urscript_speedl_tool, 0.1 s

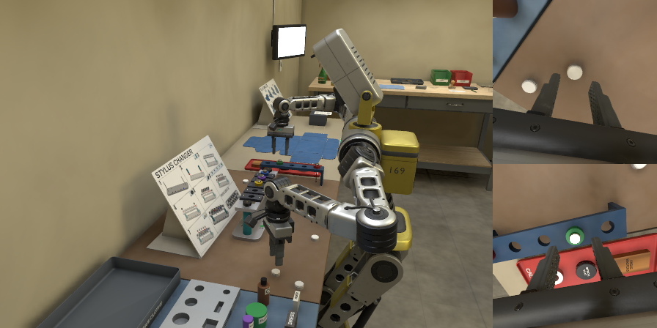R 150 574 1698, 0 100 0, -96 0 27, 45. L 85 646 983, 0 100 0, -25 0 97, 40. Base. Camera 707, 0 35 94, 100 0 0

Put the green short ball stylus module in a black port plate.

speedl(in_tool([0.000, 0.000, 0.100, 0.00, 0.00, 0.00]), a=5) # right
rq_move(152) # right
speedl(in_tool([0.000, 0.000, 0.000, 0.00, 0.00, 0.00]), a=5) # left
rq_move(162) # left
set_base([0.000, 0.000, 0.00])
